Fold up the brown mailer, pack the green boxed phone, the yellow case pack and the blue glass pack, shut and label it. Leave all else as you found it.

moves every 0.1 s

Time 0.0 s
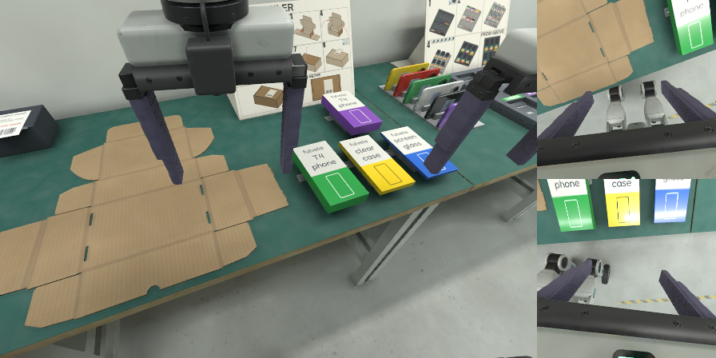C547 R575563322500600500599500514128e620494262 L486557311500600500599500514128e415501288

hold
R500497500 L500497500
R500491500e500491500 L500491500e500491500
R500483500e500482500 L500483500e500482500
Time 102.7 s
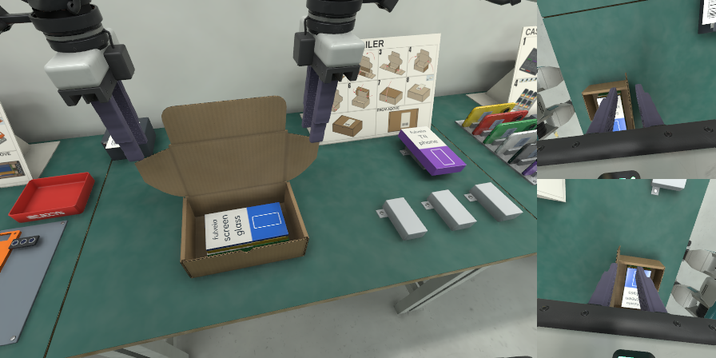C547 R519570352500600499521499402036e581508309 L439571338500600500479500598035e397497276

R510505523
R503502508
hold
hold
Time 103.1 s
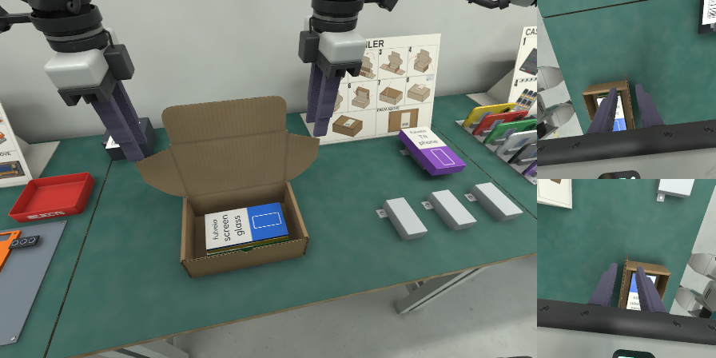C547 R521571355500600500521500402036e580510310 L439571338500600500479500598035e397497276

hold
hold
R499512500 L499512500
R499524500 L498524500500500501500
R499531500e503509502 L499531501
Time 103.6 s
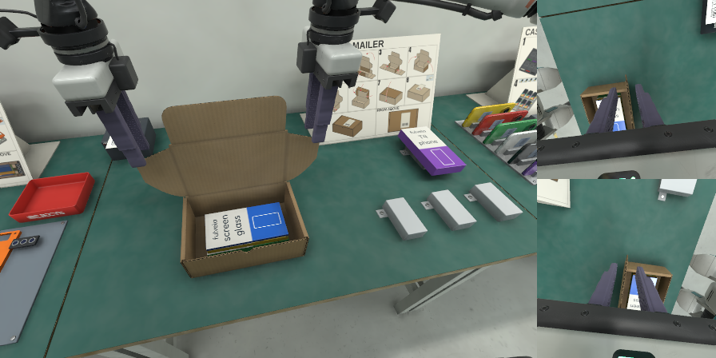C547 R520576356500600500521500402036e580512311 L438576338500600500479500598035e397498276

R499530500 L500530500
R500524500501501500500 L500524499
R500516499501500500464 L499516500500500500465
R500507499 L500507500
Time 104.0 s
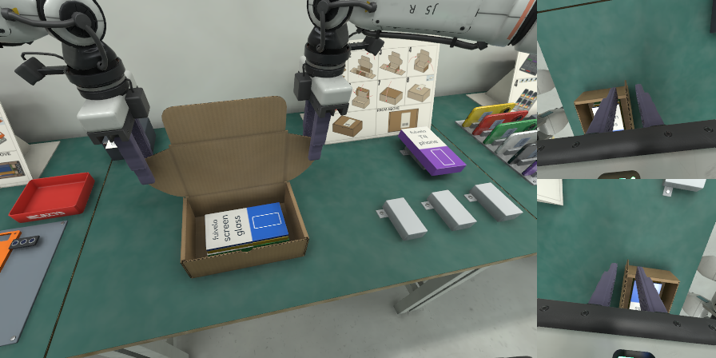C547 R520587355500600501521500402036e581516311 L438587338499600500479500598035e396503279

hold
R500500500
L500500500
hold
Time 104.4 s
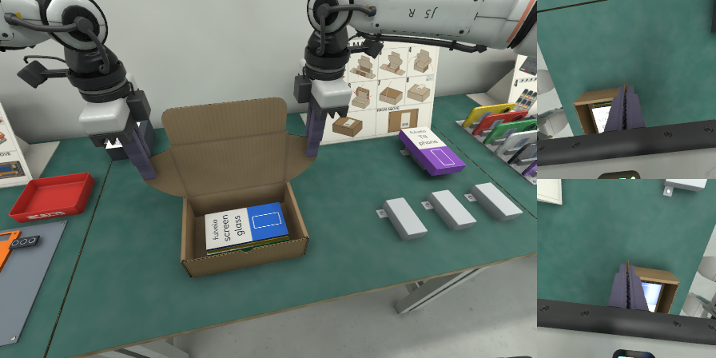C547 R520588355500600501521500402003e581516311 L438588338499600500479500598003e396503279

R500500500500503500500 L500500500500498499500
R501500494500514500500 L502500494500486500500
R501500488500527500500 L505500488500473500500
R498500482501538500500 L509500484500462500500
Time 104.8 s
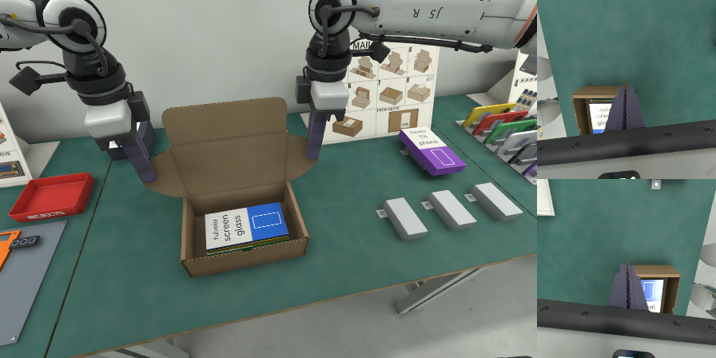C547 R521588352500600500500500400003e583515311 L439588335499600500460499591002e396501277

R495500479500545500500 L513500483500455500500e499494495
R491500479500548500500 L517500484500453500500e504493498
R487500481499548500500e494488498 L519500487499452500500e511488500
R484500483499548500500 L522500490499452500500e512493504
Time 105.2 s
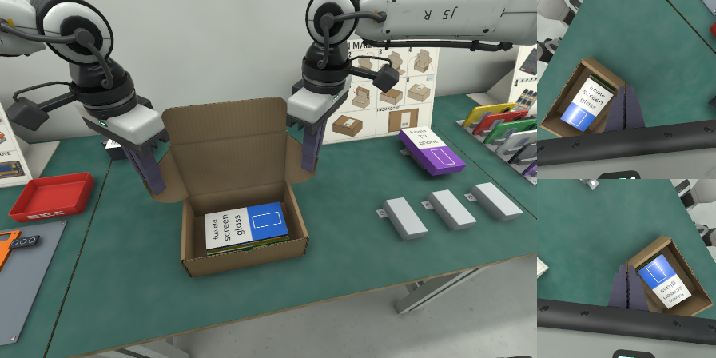C547 R517587344500600500435500424003e583511309 L446587328499600500410499543002e397497276

R482500486500548500500 L523500494500453500500e513496507
R480500490500546499500 L522500498500454500500e518492507
R480500494499544500500 L521500502499457500500e522490507
R482500497499539500500 L518500504500462500500
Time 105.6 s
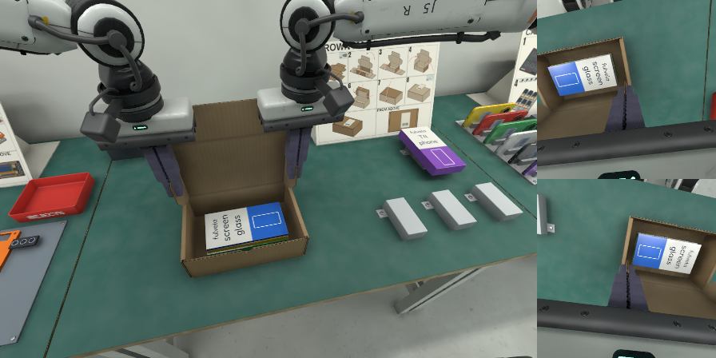C547 R509587339500600500401500484003e577507310 L455587327500600500403500475002e405494279

R485500499500532500500 L515500505500468500500
R492500500500519500500 L509500503500481500500e507501505
L503500501
R500500500
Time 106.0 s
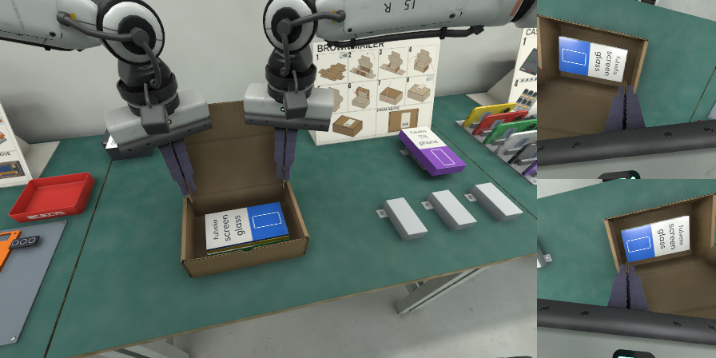C547 R505588338500600500401500514003e573505310 L459588329500600500415500447002e409493280

hold
R502500500500497499533 L499500499500503500533
R509500500500483499500 L493500497500517500500
R516500501500467500500 L486500494500533500500
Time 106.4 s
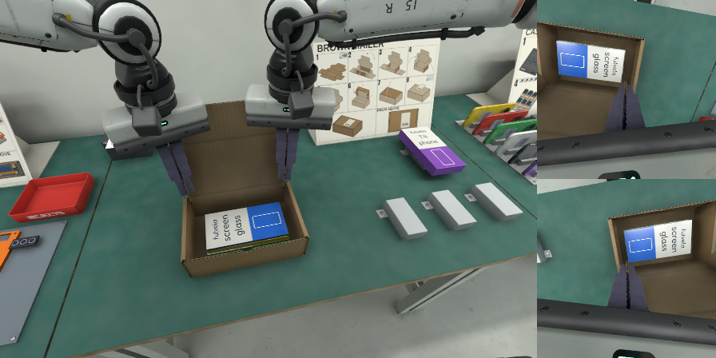C547 R506588338500600500400500503003e574506310 L458588328500600500410500457002e407494280

R520500504500459500500 L481500496500542500500
R520500506500456500500 L479501498500544500500
R517500508500458499500 L480500501500542500500
R514498509500464499500 L483498503500536500500e488507495
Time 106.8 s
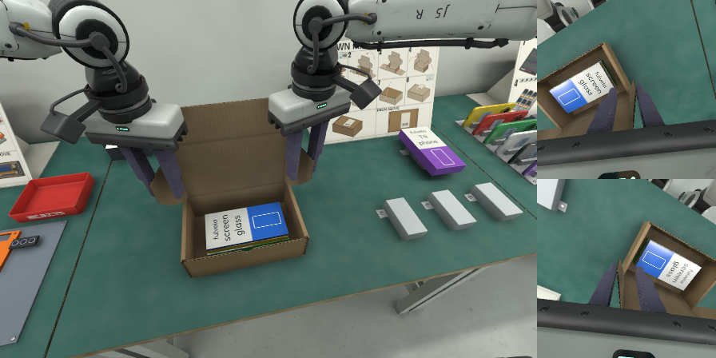C547 R515588341500600500418500443036e582510309 L449588327500600500402500520035e397499277

R509486506500477500500e505497497 L488486502500523500500
R506473502500489500500e504488494 L493472499500511501500
R507465501500491500500e504486493 L494466497500509501500
R509468502500487501506 L492469499501513499506
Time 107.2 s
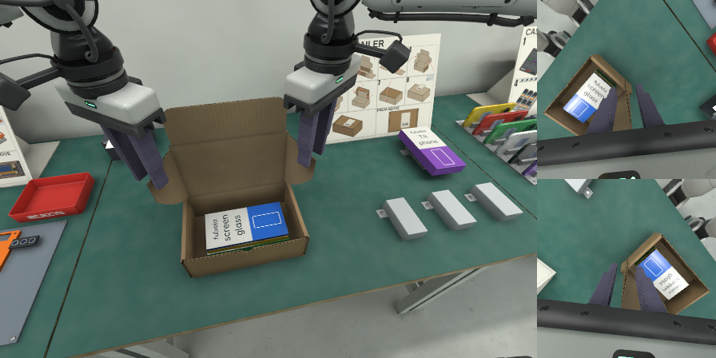C547 R518577343500600500436500423036e584507307 L445577327499600501410499544035e394497274

R510482510503482511500 L487482506506518491500
R511495518505477521500 L483495512512523483500
R512501520505475525500 L481501514514525479500
R512503519505474525500 L481503513515526478500
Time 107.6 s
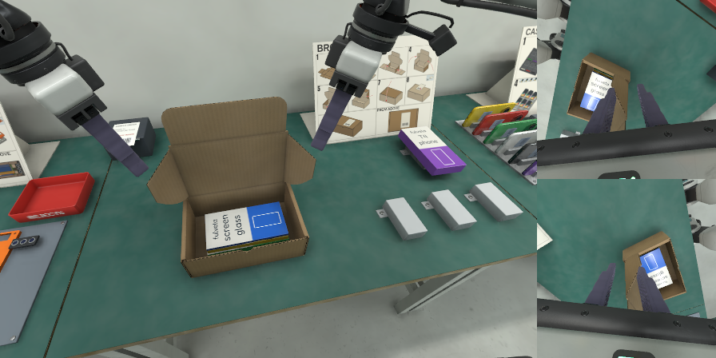C547 R523573349474597502465493407042e600514302 L438573331523597512430507571041e379506262

R512508516506474526500 L483508510515526478500
R511513512506474526500 L485513506516526479500
R510518506506474526500 L489517501516526479500
R506521501506476524500 L494521498515524480500
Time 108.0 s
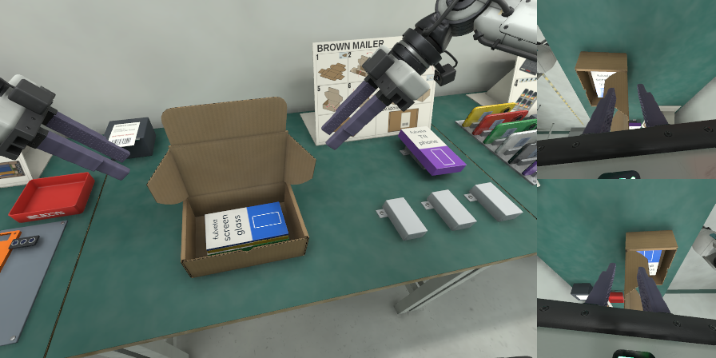C547 R528578354439579492507495400042e610530297 L432578334559579517466505594041e368524251

R494526498504485515500 L506526500509515488500
R481529496502495505503e494512505 L519529504503505496503e504508511
R473522493 L528521505
R471511492500500499506 L530511504500500500506
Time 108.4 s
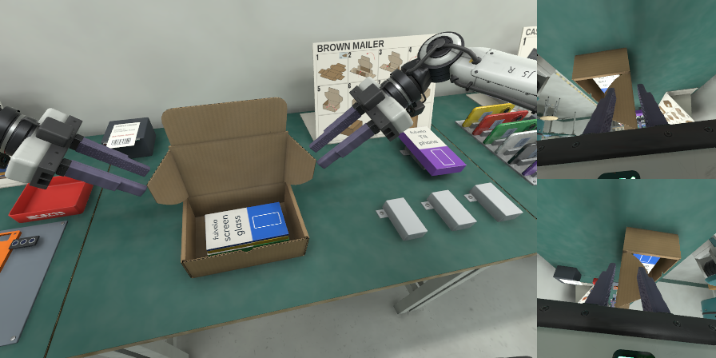C547 R521589352431571486520500402042e609538299 L439589335569571515479500598041e368530254

R470504491 L531504503
R471501491 L529501503501500501504
R474500491 L528500502
R476500493500500500491 L526500503500500500491
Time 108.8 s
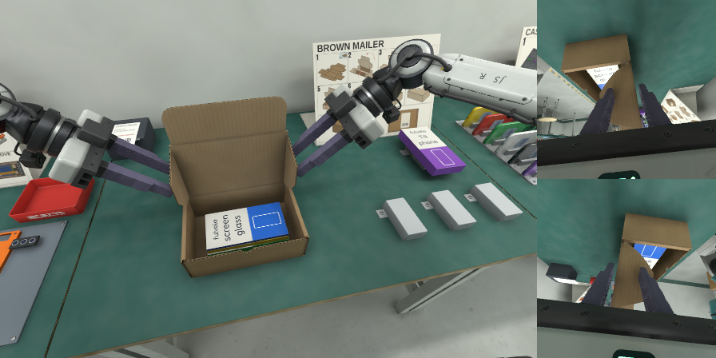C547 R509590348431571485521500402048e605538302 L451590336569571515479499598045e371530260

R476499495 L524499504
R478499497500501501477 L522500506500500499485e508495512
R480500501 L519500508
R483500502500500500485 L515500509500500500490
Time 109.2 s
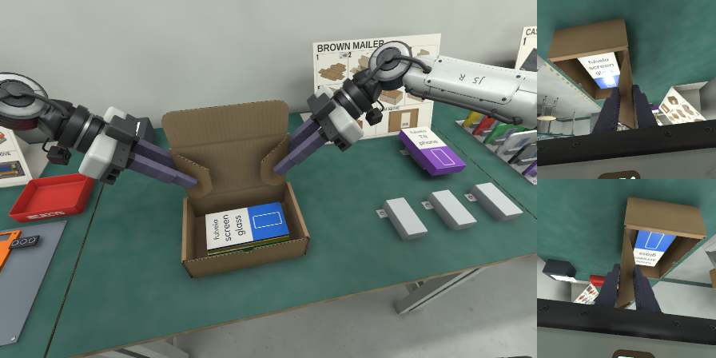C547 R500590347431571486520500402025e601538305 L461590339569571514480500598025e375528266

R487500505 L509500510500499500486
R492500505500500500494e492496505 L505500509501499500485
R496500505500500501489 L502500506
hold
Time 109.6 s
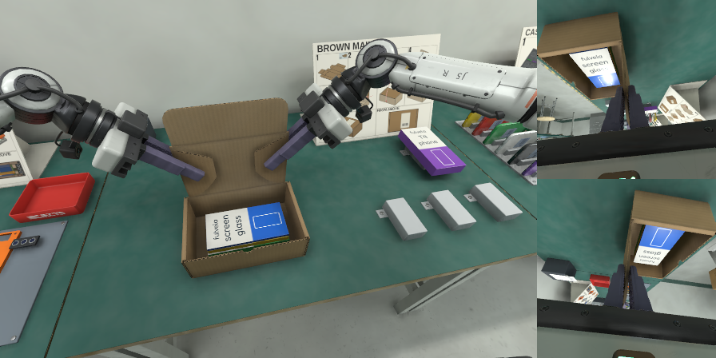C547 R496590349432571485521500402010e597537307 L463590342569571515480500598009e377528269

hold
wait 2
R497500501500501501540
R497500501500501501540
R497500501500502501540
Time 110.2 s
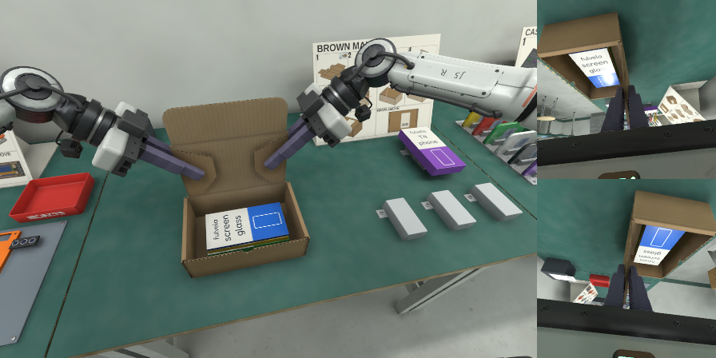C547 R496590349432571485522500402009e596537307 L463590342569571514480500598009e377528270

R497500501500502501540
R500501501500501500540
R501501500500500500532
hold
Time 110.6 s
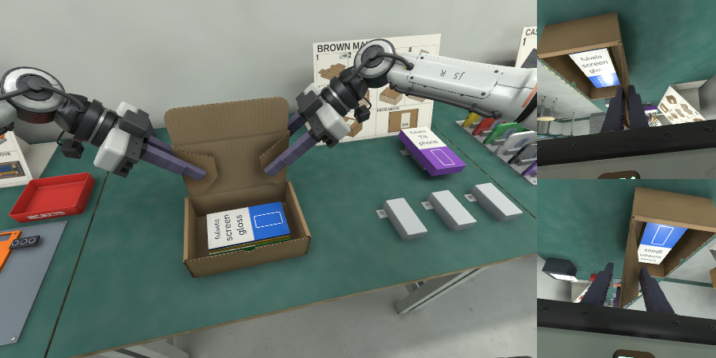C547 R496590349431571485521500402052e596537307 L463590342569571515480499598009e378528270

hold
hold
hold
R505500495500500500518
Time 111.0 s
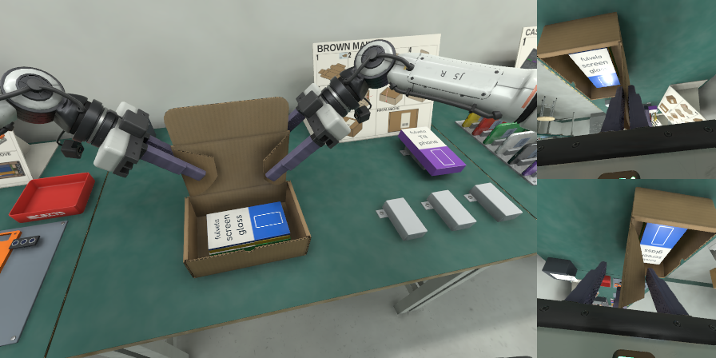C547 R496590349431571485521500402085e597537307 L463590342569571515480499598009e378528270

R512500485
R524497484
R538492493
R547488503500500500500
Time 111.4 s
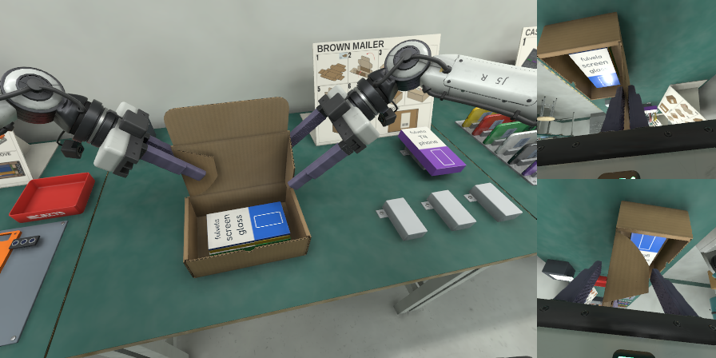C547 R509588345431571486520500402093e606537301 L463590342569571515480499598009e378528270

R549485508
R537476513502500496462
R517462519506501489500
R503452524509502483500e481462513
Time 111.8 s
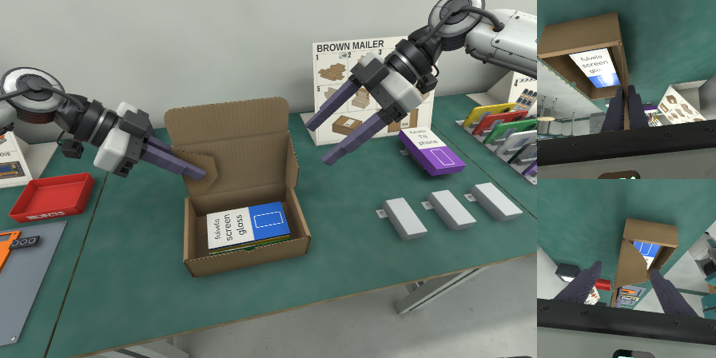C547 R521574351438578491519504402088e610532298 L463590342569571515480499598009e377528269

R499449525510503481500e473455515
R496450524511503482500
R489453521511503482500
R475462516510503482500
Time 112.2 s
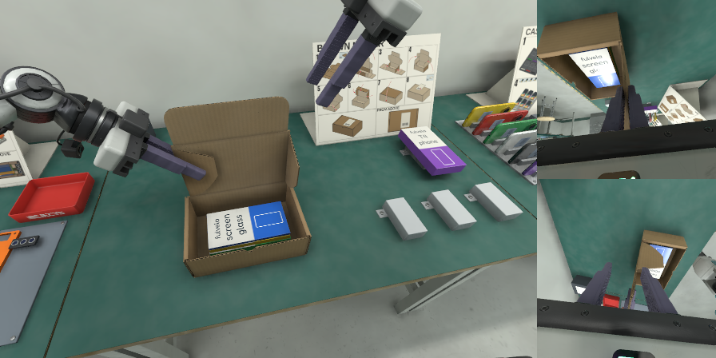C547 R518553361462592507517515403055e596513304 L463590342569571515480499598009e377528270

R460476509511503482500
R451486503511503482500
R448488501511503483500
R447491499509502486500
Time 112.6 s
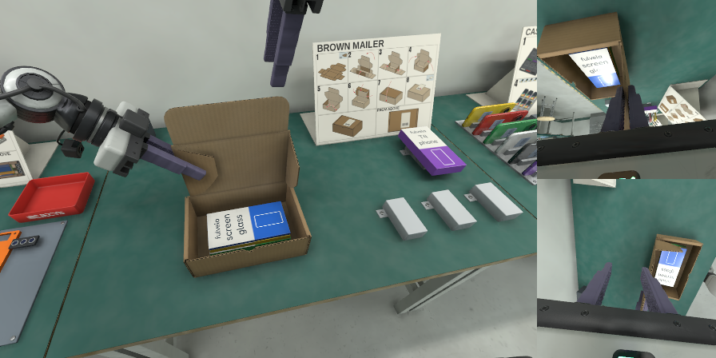C547 R497546362488597523519525405055e570500308 L463590342569571515480500598009e378528270

R446497495506501491500
R452510492504501495500
R463527490e473505500
R478530492 L500500501
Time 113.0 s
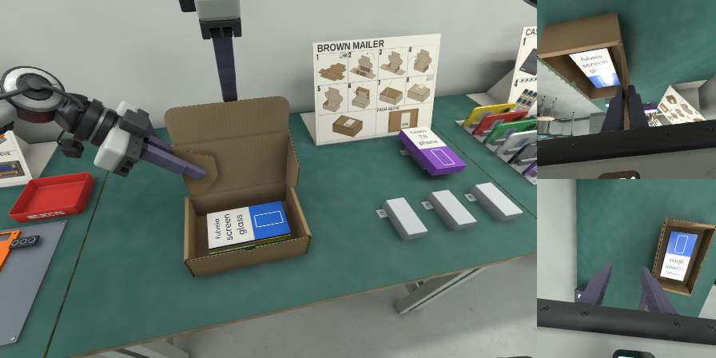C547 R478553359496596528519528406055e549498307 L463590342569571515480500598009e378528270

R491516496
hold
hold
hold
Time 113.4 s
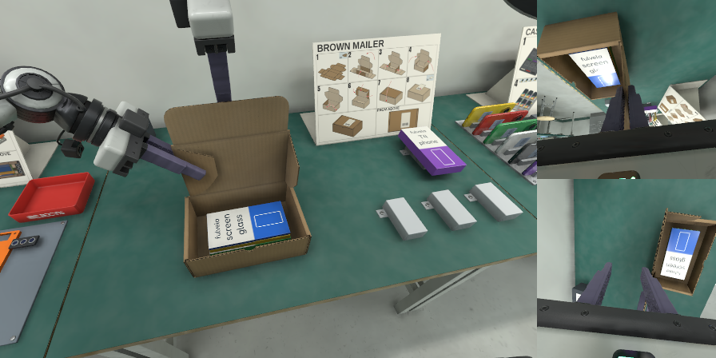C547 R477555358495596528519528406055e548499308 L463590342569571515480500598009e378528270

hold
R502499491498499500500
R504499482497499500500
R505501479496500499500
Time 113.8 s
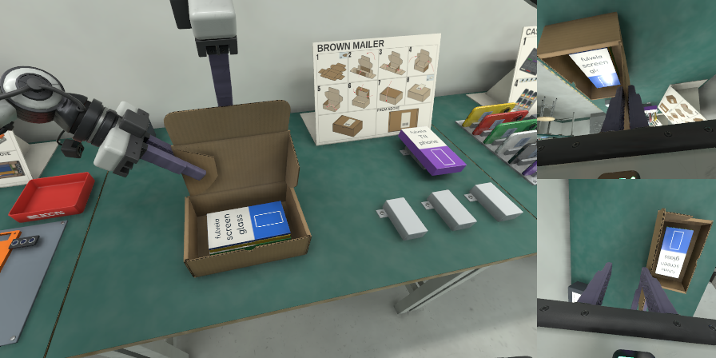C547 R478555353495597525520526406054e550499308 L463590342569571515480499598009e378528270

R505506479493500499500
R504511479490500498500 L499500502499499499500
R504517478489500497500
R504524481488499497500
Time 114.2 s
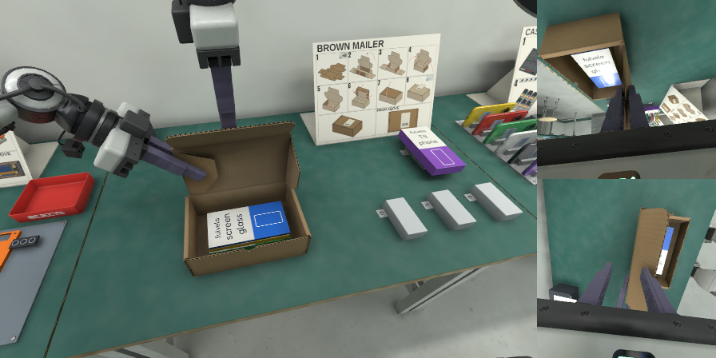C547 R480560345497599513520513403054e551500309 L464590342569571514481499598009e378528270

R503528484488499497500
R502529490491500498500
R501528494494500499500
R500524499496500499500
